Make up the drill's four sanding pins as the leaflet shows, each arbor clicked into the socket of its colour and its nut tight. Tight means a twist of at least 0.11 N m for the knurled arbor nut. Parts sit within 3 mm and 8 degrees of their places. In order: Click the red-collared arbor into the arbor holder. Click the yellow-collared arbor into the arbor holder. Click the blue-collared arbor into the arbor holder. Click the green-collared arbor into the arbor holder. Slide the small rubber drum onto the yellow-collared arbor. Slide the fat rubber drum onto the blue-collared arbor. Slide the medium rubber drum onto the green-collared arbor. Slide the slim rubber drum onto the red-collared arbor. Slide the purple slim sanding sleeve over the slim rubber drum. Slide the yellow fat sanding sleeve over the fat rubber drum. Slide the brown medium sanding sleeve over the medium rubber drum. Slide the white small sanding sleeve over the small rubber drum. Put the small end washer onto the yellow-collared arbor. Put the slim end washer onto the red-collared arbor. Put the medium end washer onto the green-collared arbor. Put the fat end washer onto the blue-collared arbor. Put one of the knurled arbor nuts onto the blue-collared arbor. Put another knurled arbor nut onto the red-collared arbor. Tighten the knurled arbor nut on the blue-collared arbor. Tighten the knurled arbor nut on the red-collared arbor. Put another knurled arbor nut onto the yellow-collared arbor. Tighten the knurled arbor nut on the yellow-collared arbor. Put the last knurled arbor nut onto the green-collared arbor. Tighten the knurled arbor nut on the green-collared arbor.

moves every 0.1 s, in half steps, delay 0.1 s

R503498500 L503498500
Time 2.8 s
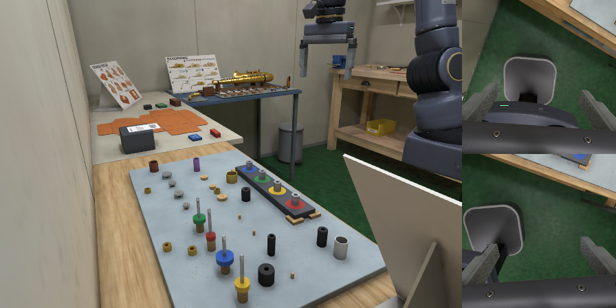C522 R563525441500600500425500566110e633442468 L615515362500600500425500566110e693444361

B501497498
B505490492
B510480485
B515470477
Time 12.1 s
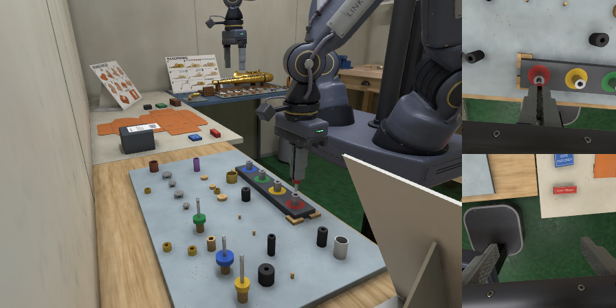C522 R506525524500600500457500590110e581442522 L536569385500600500457500590005e586450382

L502514499
L502520499
L501526502
L503532500
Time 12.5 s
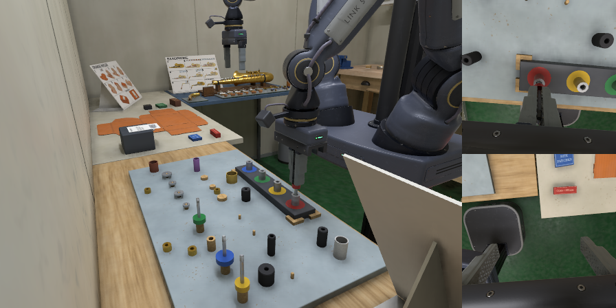C522 R506525524500600500457500590110e581442522 L536572385500600500457500590005e583452382

L503530500
L503522500
hold
L503510500
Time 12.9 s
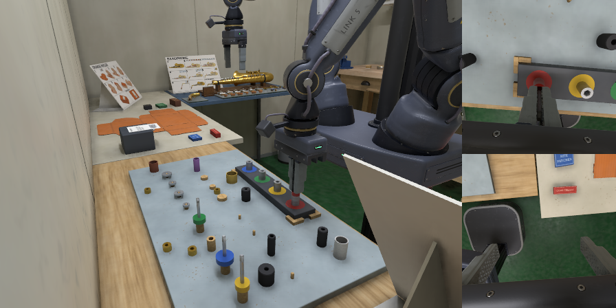C522 R506525524500600500457500590110e581442522 L536577385500600500457500590005e580453382

L503498500
L503492500
hold
hold
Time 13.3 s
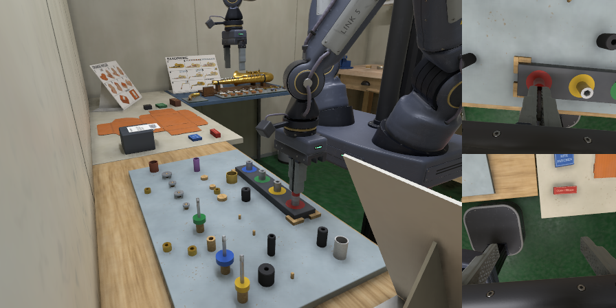C522 R506525524500600500457500590110e581443522 L536577385500600500457500590005e580453382

hold
hold
L503492500500500500515
hold
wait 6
